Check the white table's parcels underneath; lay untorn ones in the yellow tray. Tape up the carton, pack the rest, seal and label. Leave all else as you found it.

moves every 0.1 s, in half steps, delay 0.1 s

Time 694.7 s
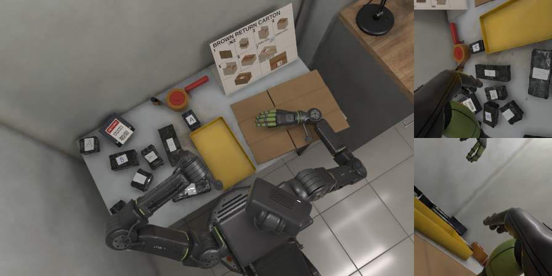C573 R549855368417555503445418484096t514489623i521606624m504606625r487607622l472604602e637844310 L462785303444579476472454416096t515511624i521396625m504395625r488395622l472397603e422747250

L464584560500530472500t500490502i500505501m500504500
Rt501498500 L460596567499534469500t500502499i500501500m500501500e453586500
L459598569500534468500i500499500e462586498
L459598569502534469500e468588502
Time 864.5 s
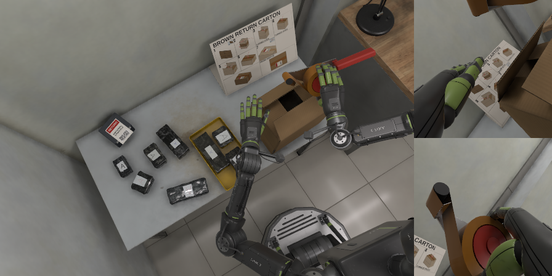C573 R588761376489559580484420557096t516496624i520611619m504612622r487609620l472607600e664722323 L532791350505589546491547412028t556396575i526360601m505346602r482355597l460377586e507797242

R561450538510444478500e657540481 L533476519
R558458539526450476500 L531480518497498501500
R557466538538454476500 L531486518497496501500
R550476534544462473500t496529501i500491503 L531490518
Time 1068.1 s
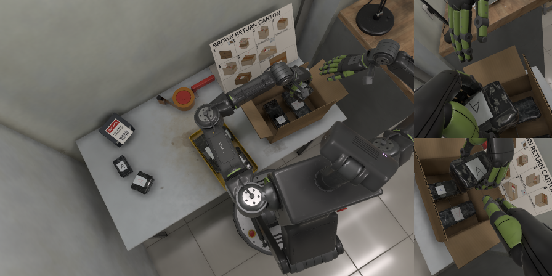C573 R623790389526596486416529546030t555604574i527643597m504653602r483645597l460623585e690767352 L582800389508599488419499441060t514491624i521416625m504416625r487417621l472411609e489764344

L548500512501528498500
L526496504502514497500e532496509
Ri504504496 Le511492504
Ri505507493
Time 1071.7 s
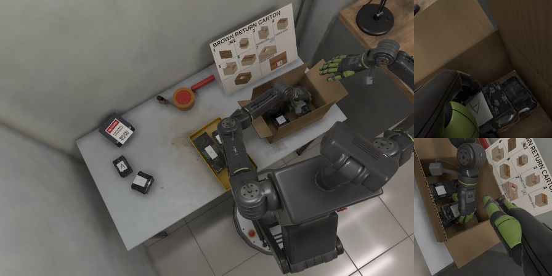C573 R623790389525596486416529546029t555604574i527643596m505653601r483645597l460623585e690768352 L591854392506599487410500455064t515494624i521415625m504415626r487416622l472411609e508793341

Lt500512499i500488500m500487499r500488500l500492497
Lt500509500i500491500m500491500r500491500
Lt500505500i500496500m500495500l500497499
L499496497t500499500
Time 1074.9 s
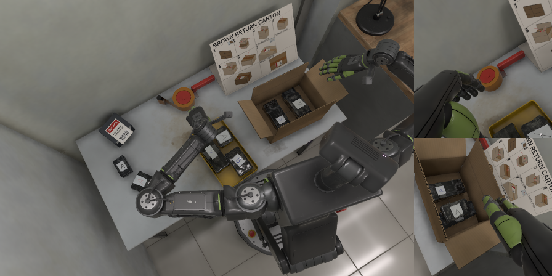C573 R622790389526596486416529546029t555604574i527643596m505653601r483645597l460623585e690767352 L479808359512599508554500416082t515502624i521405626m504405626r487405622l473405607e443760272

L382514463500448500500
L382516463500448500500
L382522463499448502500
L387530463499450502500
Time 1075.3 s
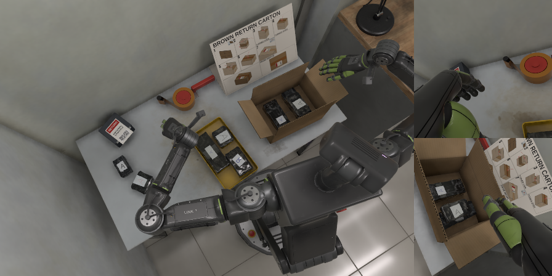C573 R622790389526596486416529546029t555604574i527643596m505653601r483645597l460623585e690767352 L453811351509599511582499443082t515502624i521405626m504405626r487405622l473405607e444758259

L389538464499450502500
L390542465501450503500
L390546465501452503500
L390546465499452502500
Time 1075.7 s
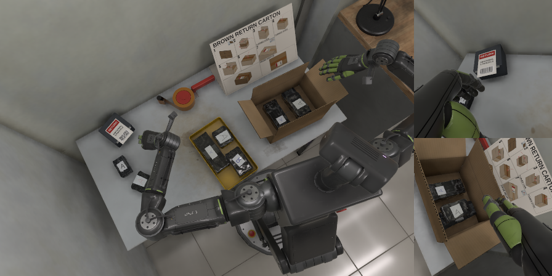C573 R622790389526596486416529546029t555604574i527643596m505653601r483645597l460623585e690767352 L428820343504599514598500478082t515502624i521405626m504405626r487405622l473405607e444758255

L391544468499452502500
L391544468499452502500
L392544466499452502500
L392544466501452503500e495520548
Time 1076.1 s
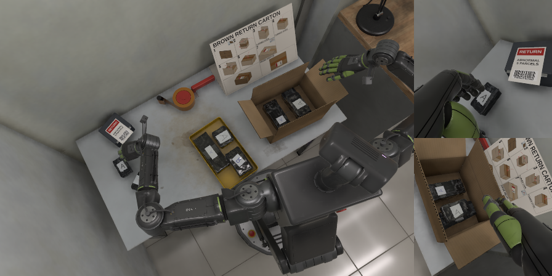C573 R622790389526596486416529546029t555604574i527643596m505653601r483645597l460623585e690767352 L403831336499599513599499515082t515502624i521405626m504405626r487405622l473405607e444761260

L399546471501454503500e498522555
L412548476501460503500e501530561
L443558483499474502500e505534554
L472562493499486502500e508532546
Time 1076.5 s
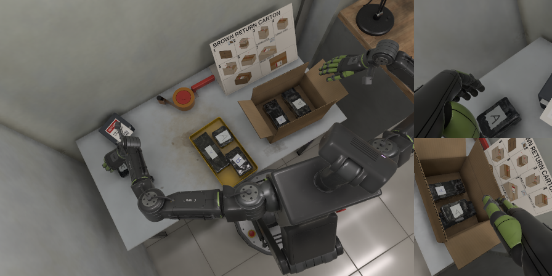C573 R622790389526596486416529546029t555604574i527643596m505653601r483645597l460623585e690768352 L381842330494599512589500545082t515502624i521405626m504405626r487405622l473405607e443766271

L491552499
L502536501
L503518499502500501500
L503504499
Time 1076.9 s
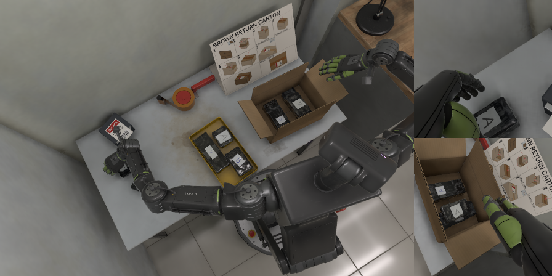C573 R622790389526596486416529546029t555604574i527643596m505653601r483645597l460623585e690768352 L379853329493599512587500549082t515502624i521405626m504405626r487405622l473405607e444772278

hold
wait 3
L504496500
hold
L503496499
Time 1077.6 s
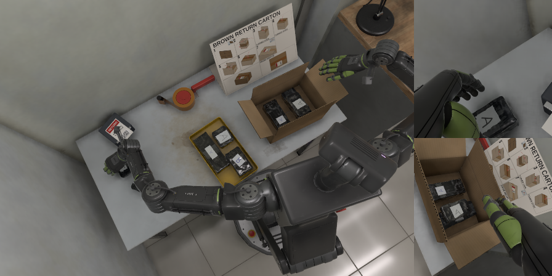C573 R622790389526596486416529546029t555604574i527643596m505653601r483645597l460623585e690768352 L379853329493599512587500549082t515502624i521405626m504405626r487405622l473405607e445772279

L503498499
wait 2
L500512496500498500500t500499500i500501500m500501500l499499500
L500528493500496500500
L501540494500496500500
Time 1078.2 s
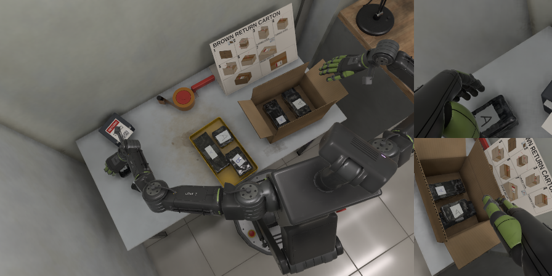C573 R622790389526596486416529546029t555604574i527643596m505653601r483645597l460623585e690768352 L379856329493599512587500550081t515501624i521405626m504405626r487405622l472405607e445773279

L501542494
L502538497
L501530498
L501516498
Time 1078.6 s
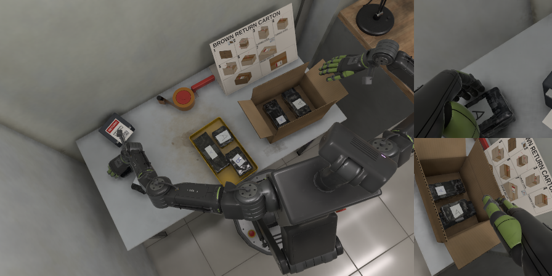C573 R622790389526596486416529546029t555604574i527643596m505653601r483645597l460623585e690768352 L379865328493599512586500551080t515501624i521406626m504405626r487405622l472404607e447778283

hold
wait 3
Lt500494500i500504500m500504500r500504500l500503501
hold
Lt500494500i500504500m500505500r500504500
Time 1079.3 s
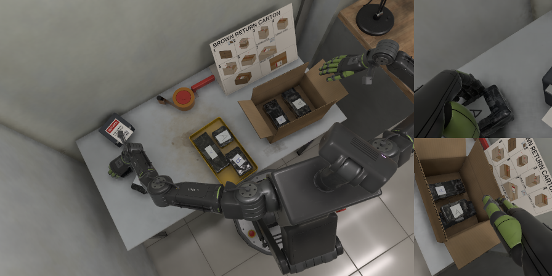C573 R622790389526596486416529546029t555604574i527643596m505653601r483645597l460623585e690768352 L379866328493599512586500551078t515500624i521407626m504406626r487406622l472405607e447780284

Lt500495500i500504500m500505500r500504500l501510502
Lt500495500i500505500m500505500r500504500
Lt500495500i500505500m500505500r500504500l500508501
Lt500495500i500505500m500505500r500504500l500504500
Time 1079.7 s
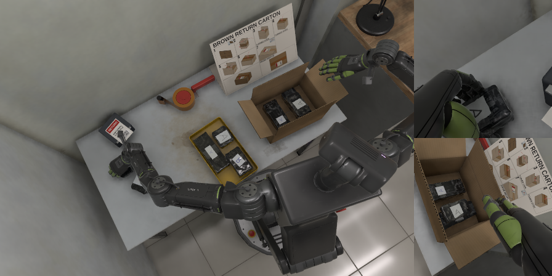C573 R622790389526596486416529546029t555604574i527643596m505653601r483645597l460623585e690768352 L379866328493599512586500551065t515492624i521412625m504413626r488411622l473415609e447780284

Lt500495500i500505500m500505500r500504500l500503500
Lt500496500i500505500m500505500r500504500l500504500
Lt500495500i500502500m500502499r500507500l500501500
Lt501480498i500508500m500504499
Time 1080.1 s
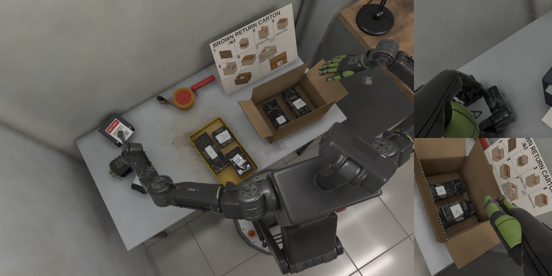C573 R622790389526596486416529546029t555604574i527643596m505653601r483645597l460623585e690768352 L379866328493599512586500551057t515489624i521417626m504418626r488416622l473420609e447780284

Lt502467493i500515498m500507498l500501500
L503494499t502463491i499518497m500509498r500505499l500501500
L503480499t502463491i499521497m500512498
L501460498l500502500
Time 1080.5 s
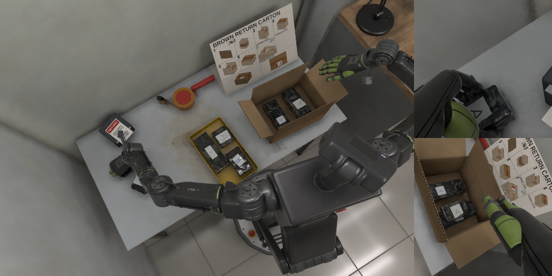C573 R622790389526596486416529546029t555604574i527643596m505653601r483645597l460623585e690768352 L379866328493599512586500551054t516487624i521417625m504418625r487419622l472420609e447780284

L501434498i500521497m501512498
L509416501500502500500t501463490
L528414507500512500500
L552424514500524500500
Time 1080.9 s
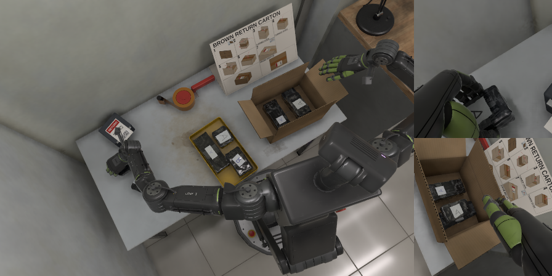C573 R622790389526596486416529546029t555604574i527643596m505653601r483645597l460623585e690768352 L380854329493599512586500550054t516487625i521418625m504419625r487420622l472421609e445773278

L580436522501534498500
L601444529501542498500
L610450530500546500500
L610450530501548498500t500463490l501502500
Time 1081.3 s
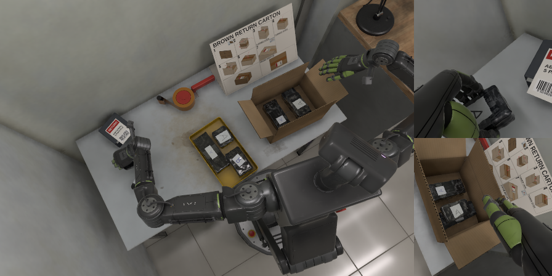C573 R622790389526596486416529546029t555604574i527643596m505653601r483645597l460623585e690768352 L396839333496599513596500528054t516487625i521418625m504418625r487419622l472421609e443764265

L609450532499548497500
L609450532499548497500
L611450533501548498500
L609450532501548498500
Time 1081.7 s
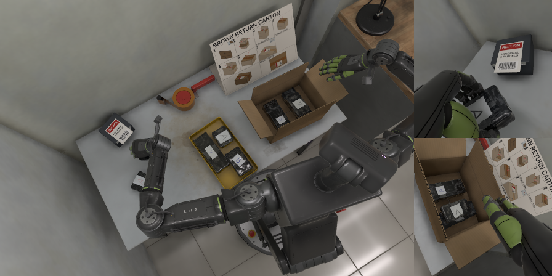C573 R622790389526596486416529546029t555604574i527643596m505653601r483645597l460623585e690768352 L420829340500599514600501493054t516487625i521418625m504418625r487419622l473421609e444760257

L609450532499548497500t499463490
L609452532499548497500
L611456533501548498500
L612462534501550498500e494502526
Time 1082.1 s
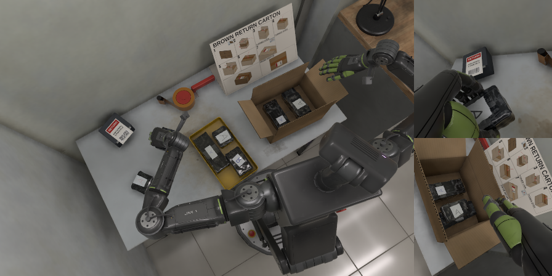C573 R622790389526596486416529546029t555604574i527643596m505653601r483645597l460623585e690768352 L443818348505599512591500458054t516487625i521418625m504418625r487419622l473421609e444759257

L615470533499550497500e493500540
L615474533501550498500
L615476533500552500500
L615476533500552500500
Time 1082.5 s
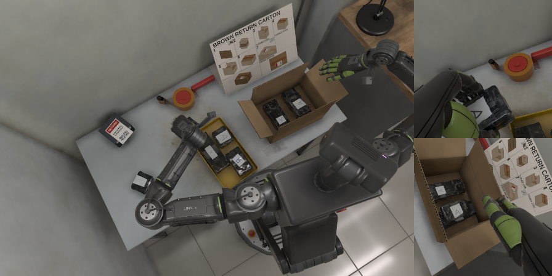C573 R622790389526596486416529546029t555604574i527643596m505653601r483645597l460623585e690768352 L468811355510599509569500427054t515487625i521418625m504418625r487419622l473421609e443759265

L615474533501550498500
L615474533501550498500
L615476533501550498500t498463490i500520497r501505499l500502500e513502589
L615476533501550498500
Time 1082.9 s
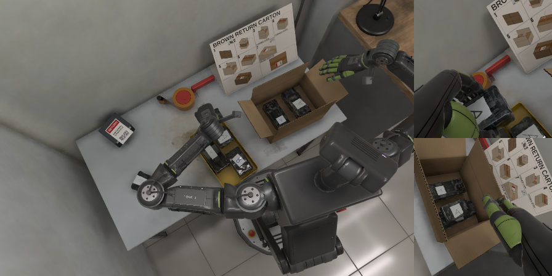C573 R622790389526596486416529546029t555604574i527643596m505653601r483645597l460623585e690768352 L494806363512599505535500406054t515487625i521418625m504418625r487419622l473421609e443762281

L613478532500550500500
L616480531501550498500
L615486533501550498500
L615494533501550498500e552502596
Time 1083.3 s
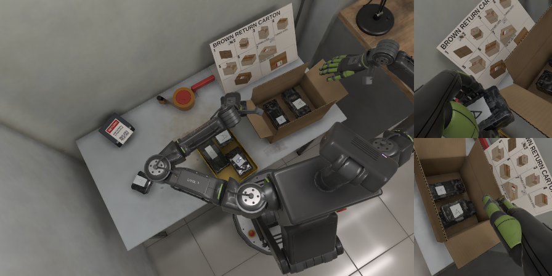C573 R622790389526596486416529546029t555604574i527643596m505653601r483645597l460623585e690768352 L520802371513599500498500400054t514487624i521418625m504418625r488419621l473420609e449763303

L618498532501550498500e557500592
L616500531501552498500
L615500533501552498500
L615500533501550498500
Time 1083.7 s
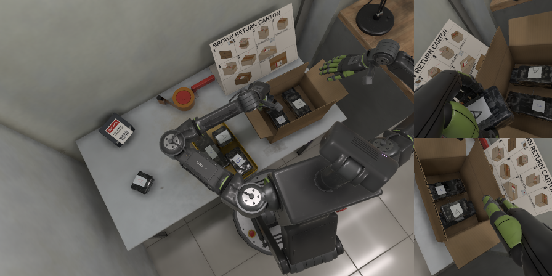C573 R623790389526596486416529546029t555604574i527643596m505653601r483645597l460623585e690768352 L546802378512599494459500409054t514487624i521418625m504418625r488419621l473420609e462763323

L615500533501550498500
L615500533501550498500
L613500532501550498500
L607500531501546498500e611500552
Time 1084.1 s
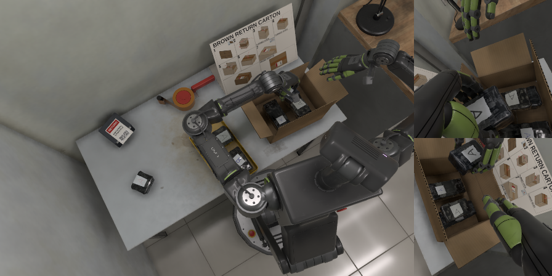C573 R623790389526596486416529546029t555604574i527643596m505653601r483645597l460623585e690768352 L572802386509599489427499431054t514487624i521418625m504418625r488419621l473420609e482765340

L584498524503536499500
L555498516503524499500t501463490l500503500
L525498505501512498500
Ri503505495 L509494496
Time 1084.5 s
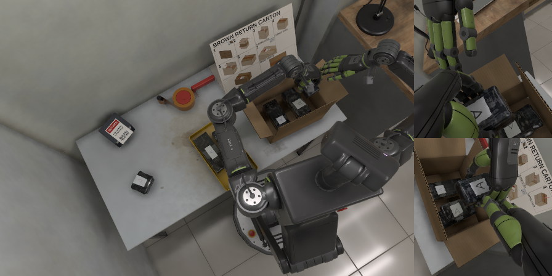C573 R623790390526596486416529546027t555604574i524639601m505653601r483645597l460623585e690767352 L590803392505599487411499454054t514487624i521418625m503419626r488419621l472420609e501765349

hold
Ri505508492
Ri506509491 L503496495
Ri507509491 L505514496
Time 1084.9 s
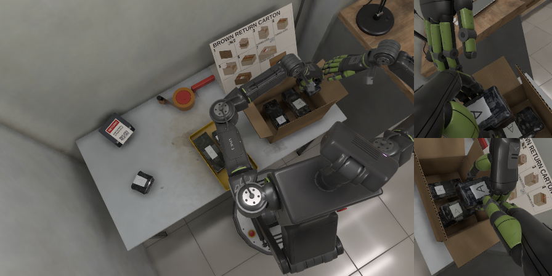C573 R623790389525596486416529546026t555604574i523637603m504653601r483645597l460623585e690767352 L591803392506599487411500455054t514487624i521418625m503419626r488419621l472421609e502766349

Ri507509490 L503536495
Ri506510488 L501562494
Ri505509488 L498580496
Ri502505493 L498590496
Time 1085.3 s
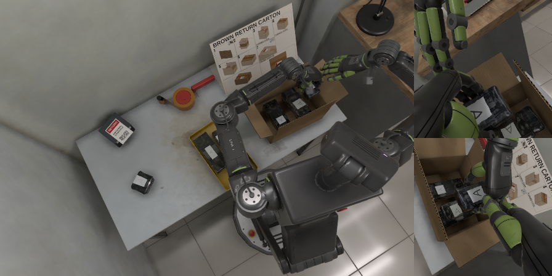C573 R623790389525596486416529546030t555604574i529643597m504653601r483645597l460623585e690768352 L592811392507599487411501455054t514487624i521418625m504419626r488419621l472421609e503770348

Ri498498503 L497588498e508540491
Ri496496506 L498586496
L497582498
Ri498498503 L498570496
